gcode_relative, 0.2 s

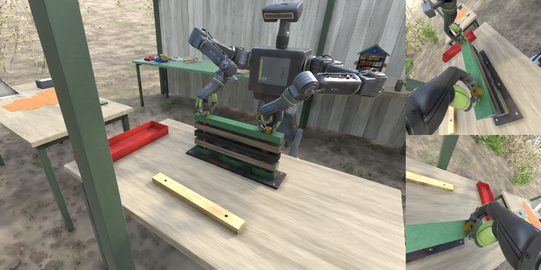R 509 -148 1011, -1 -2 -100, 81 -59 0, 18, tips 12 30 123, 24 64 125, 6 62 125, -10 41 57, -22 41 52. L 511 156 1012, 0 1 -100, -9 100 1, 19, tips 13 -31 124, 24 -65 125, 6 -65 125, -10 -41 58, -21 -40 52. Base. Camera 1331 425 1399, -72 -52 -45, -59 81 0

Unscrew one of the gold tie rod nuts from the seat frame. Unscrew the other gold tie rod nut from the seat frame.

T1 G91 G1 X0.1 Y-1.0 Z-0.1 A0.2 B0.1 C19.5 S3.6
T1 M100 (thumb) 0.3 -7.2 2.6
T1 M100 (index) 0.2 3.4 1.0
T1 M100 (middle) 0.2 3.3 1.9
T1 M100 (ring) -0.5 0.8 -1.0
T1 M100 (little) -0.1 0.3 -1.0
T2 G91 G1 X0.0 Y-0.3 Z-0.3 A-0.2 B0.2 C19.1 S4.8
T2 M100 (thumb) 0.0 2.8 0.7
T2 M100 (index) 0.0 -1.2 0.3
T2 M100 (middle) 0.2 -1.0 0.6
T2 M100 (ring) -0.4 -0.8 -1.0
T2 M100 (little) -0.4 -1.0 -1.0
